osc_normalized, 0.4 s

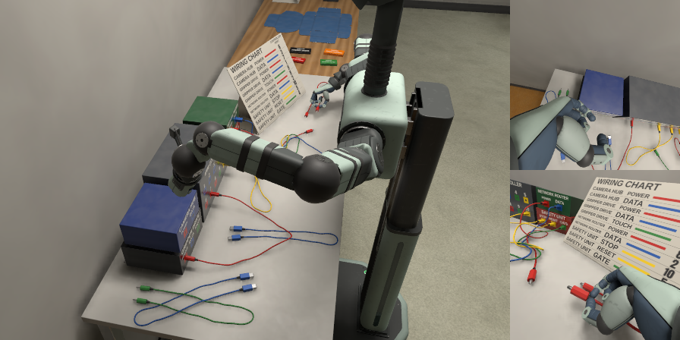R 233 -571 838, 5 56 -82, 100 -9 0, 0, tips 14 30 91, 16 44 92, 6 37 54, -8 34 49. L 479 314 1152, -11 -84 -53, -63 -35 69, 16, tips 14 -20 90, 14 -59 91, 5 -37 62, -8 -34 55. Base. Camera 138 1079 1867, 17 -74 -65, -98 -22 -1

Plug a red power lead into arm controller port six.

[0.001, 0.000, 0.016, 0.000, 0.000, 0.000, 0.99, 0.000, 0.000, 0.000, 0.000, 0.000, 0.000, 0.000, 0.007, -0.002, 0.000, 0.006, -0.010, 0.000, 0.000, 0.000, 0.000, 0.000, 0.000, 0.60, 0.000, 0.000, 0.000, 0.000, 0.000, 0.000, 0.000, 0.000, 0.000, 0.000, 0.000, 0.000, 0.000, 0.000, 0.000]
